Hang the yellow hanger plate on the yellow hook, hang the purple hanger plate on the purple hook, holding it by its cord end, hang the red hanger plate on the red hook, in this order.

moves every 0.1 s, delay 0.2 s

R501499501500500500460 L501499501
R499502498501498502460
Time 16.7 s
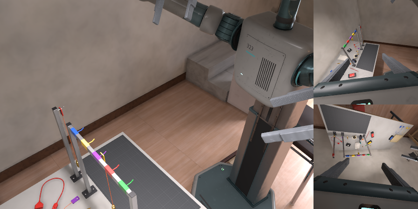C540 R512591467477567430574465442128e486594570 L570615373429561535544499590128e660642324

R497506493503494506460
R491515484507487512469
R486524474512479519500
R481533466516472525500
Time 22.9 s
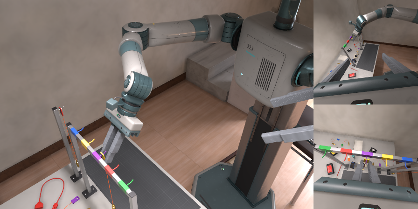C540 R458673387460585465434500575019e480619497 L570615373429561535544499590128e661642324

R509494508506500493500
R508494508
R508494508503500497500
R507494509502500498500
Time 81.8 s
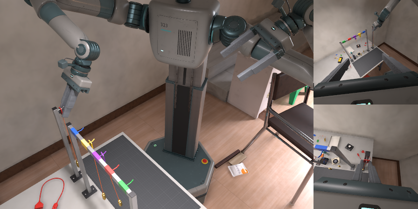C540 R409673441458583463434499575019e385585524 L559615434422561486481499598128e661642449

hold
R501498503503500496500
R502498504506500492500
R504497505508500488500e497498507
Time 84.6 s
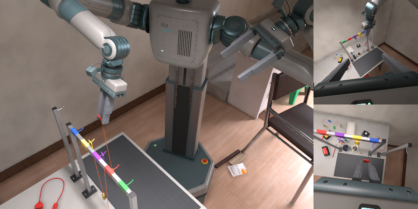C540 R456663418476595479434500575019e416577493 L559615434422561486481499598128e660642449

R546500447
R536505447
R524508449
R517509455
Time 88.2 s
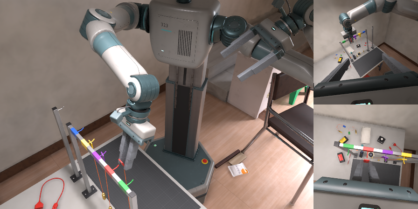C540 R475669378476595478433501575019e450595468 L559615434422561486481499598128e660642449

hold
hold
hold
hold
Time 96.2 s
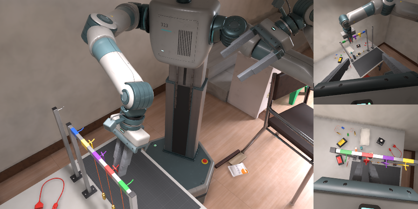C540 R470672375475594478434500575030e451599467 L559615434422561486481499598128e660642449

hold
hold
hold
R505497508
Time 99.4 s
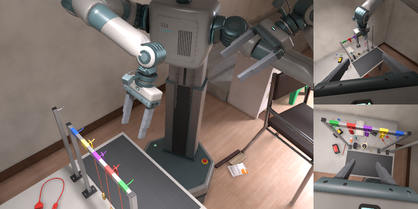C540 R480662410475595479434500575080e436577481 L559615434422561486481499598128e660642449

hold
hold
hold
hold
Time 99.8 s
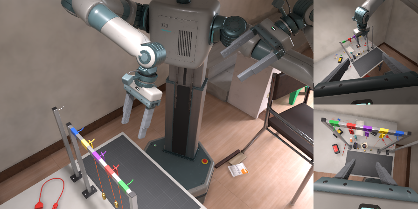C540 R479662410475595479434500575080e436577481 L559615434422561486481499598128e660642449

hold
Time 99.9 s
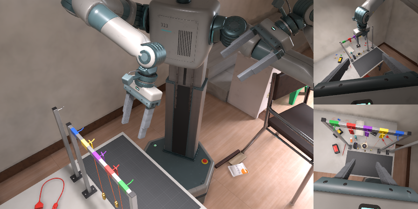C540 R479662410475595479434500575080e436577481 L559615434422561486481499598128e660642449

hold
hold
hold
hold
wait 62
done
